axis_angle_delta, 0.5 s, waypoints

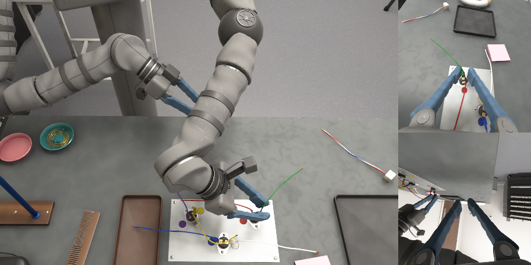R 432 143 94, 57 63 -52, -81 52 -26, 16. L 702 191 55, 25 66 -71, 94 -35 0, 15. Camera 950 -39 805, -54 17 -82, 30 95 0

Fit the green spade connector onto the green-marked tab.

left position: -1.6 -4.3 8.7; rotation: 0.89 -0.44 0.15 0.2; gripper: 5.0
